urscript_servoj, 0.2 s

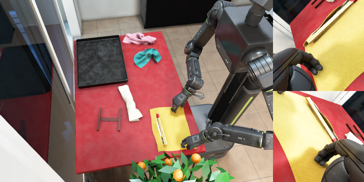R joints 16 11 -73 105 -10 -76 53, 330 91 12, 0 0 -100, 91 40 0, 44, tips 13 11 104, 19 68 105, 5 68 105, -8 34 55, -18 33 50. L joints -33 61 -11 121 11 -40 51, 335 323 12, 1 0 -100, -100 5 -1, 45, tips 13 -10 104, 20 -68 105, 5 -68 105, -8 -34 55, -18 -33 50. Torso joints 760. Base. Camera 705 749 1161, -10 -58 -81, -99 16 1
servoj([0.2799, 0.1900, -1.2712, 1.8409, -0.1828, -1.3270, 0.9202]) # right
rq_move(115) # right
set_thumb([0.013, 0.011, 0.104]) # right
set_index([0.019, 0.068, 0.105]) # right
set_middle([0.005, 0.068, 0.105]) # right
set_ring([-0.008, 0.034, 0.055]) # right
set_little([-0.018, 0.033, 0.050]) # right
servoj([-0.5722, 1.0611, -0.1969, 2.1156, 0.1878, -0.6937, 0.8847]) # left
rq_move(112) # left
set_thumb([0.013, -0.010, 0.104]) # left
set_index([0.020, -0.068, 0.105]) # left
set_middle([0.005, -0.068, 0.105]) # left
set_ring([-0.008, -0.034, 0.055]) # left
set_little([-0.018, -0.033, 0.050]) # left
set_torso([0.760])
set_base([0.000, 0.000, 0.0000])

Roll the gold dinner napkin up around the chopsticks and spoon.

servoj([0.2800, 0.1887, -1.2719, 1.8359, -0.1826, -1.3252, 0.9204]) # right
rq_move(145) # right
set_thumb([0.013, 0.016, 0.104]) # right
set_index([0.019, 0.063, 0.105]) # right
set_middle([0.005, 0.064, 0.105]) # right
set_little([-0.017, 0.033, 0.049]) # right
servoj([-0.5696, 1.0601, -0.2000, 2.1113, 0.1891, -0.6907, 0.8830]) # left
rq_move(147) # left
set_thumb([0.013, -0.016, 0.104]) # left
set_index([0.020, -0.063, 0.105]) # left
set_middle([0.005, -0.063, 0.105]) # left
set_ring([-0.009, -0.034, 0.055]) # left
set_little([-0.017, -0.033, 0.050]) # left
set_base([0.000, 0.000, -0.0001])
